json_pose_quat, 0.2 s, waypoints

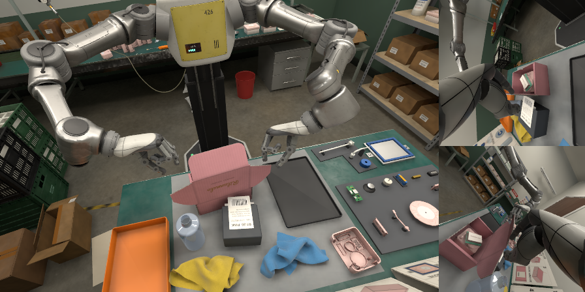R 693 -198 273, 25 38 -89, -19 92 34, 16, tips 15 28 134, 16 74 135, 7 47 79, -11 44 71. L 711 110 219, 37 -41 -83, 72 70 -3, 15, tips 15 -28 134, 16 -73 135, 7 -47 80, -11 -43 71. Base. Camera 1095 -90 733, -69 7 -72, 20 98 -9
{"right": {"position": [0.693, -0.198, 0.273], "rotation": [0.144, -0.068, 0.969, 0.187], "gripper": 0.016, "thumb": [0.015, 0.028, 0.134], "index": [0.016, 0.074, 0.135], "middle": [0.007, 0.047, 0.079], "ring": [-0.011, 0.044, 0.071]}, "left": {"position": [0.711, 0.110, 0.219], "rotation": [0.260, 0.370, 0.884, -0.123], "gripper": 0.015, "thumb": [0.015, -0.028, 0.134], "index": [0.016, -0.073, 0.135], "middle": [0.007, -0.047, 0.080], "ring": [-0.011, -0.043, 0.071]}, "base": [0.000, 0.000, 0.000]}

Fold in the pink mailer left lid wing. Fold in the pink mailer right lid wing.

{"right": {"position": [0.698, -0.204, 0.259], "rotation": [0.169, -0.146, 0.958, 0.177], "index": [0.016, 0.073, 0.135], "ring": [-0.011, 0.043, 0.070]}, "left": {"position": [0.712, 0.110, 0.219], "rotation": [0.260, 0.370, 0.883, -0.124], "thumb": [0.014, -0.029, 0.134], "index": [0.016, -0.073, 0.136], "middle": [0.006, -0.047, 0.080]}}
